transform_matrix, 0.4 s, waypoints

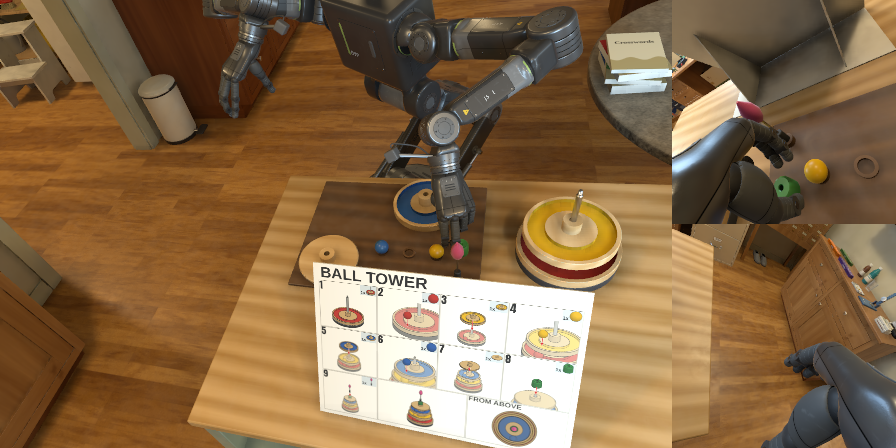R 502 38 261, 0 0 -100, 100 0 0, 96, tips 15 -12 123, 21 106 124, 4 106 125, -13 107 122, -28 104 102. L 416 560 72, 3 0 -100, -58 -82 -2, 37, tips 15 -21 125, 24 -73 125, 7 -73 125, -10 -40 66, -21 -39 60. Base. Camera 933 1018 885, -34 -60 -73, -74 65 -19
right matrix: 0.000 1.000 -0.002 0.502 1.000 0.000 -0.002 0.038 -0.002 -0.002 -1.000 0.261; gripper: 0.096; thumb: 0.015 -0.012 0.123; index: 0.021 0.106 0.124; middle: 0.004 0.106 0.125; ring: -0.013 0.107 0.122; little: -0.028 0.104 0.102
left matrix: 0.816 -0.577 0.026 0.416 -0.578 -0.816 0.001 0.560 0.021 -0.016 -1.000 0.072; gripper: 0.037; thumb: 0.015 -0.021 0.125; index: 0.024 -0.073 0.125; middle: 0.007 -0.073 0.125; ring: -0.010 -0.040 0.066; little: -0.021 -0.039 0.060
base: 0.000 0.000 0.000

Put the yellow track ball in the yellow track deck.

right matrix: 0.000 1.000 -0.002 0.502 1.000 0.000 -0.002 0.038 -0.002 -0.002 -1.000 0.262
left matrix: 0.755 -0.656 -0.001 0.439 -0.656 -0.755 0.003 0.554 -0.003 -0.002 -1.000 0.065; little: -0.020 -0.039 0.060
